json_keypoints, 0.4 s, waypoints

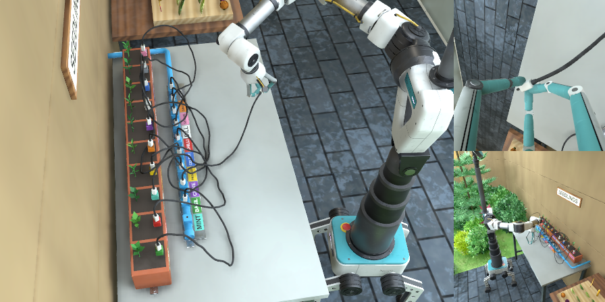R 462 -301 951, -24 -36 -90, 97 -9 -22, 9, tips 0 -14 198, -4 7 194, -10 4 198. Base. Camera 591 1043 2294, 0 -62 -78, -100 0 0
{"arm": {"points": [490.3, -258.1, 1059.5, 447.3, -299.5, 954.3, 475.8, -302.0, 947.8], "thumb": [0.0, -13.8, 198.2], "index": [-4.4, 7.3, 193.7], "middle": [-10.0, 4.3, 197.7]}, "base": [0.0, 0.0, 0.000]}

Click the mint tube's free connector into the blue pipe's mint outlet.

{"arm": {"points": [482.7, -169.4, 1104.2, 466.6, -185.0, 984.5, 505.8, -197.0, 987.9], "thumb": [0.0, 9.2, 190.2], "index": [-16.5, -9.2, 185.2], "middle": [17.0, -12.7, 183.2]}, "base": [-0.2, -0.6, 0.000]}
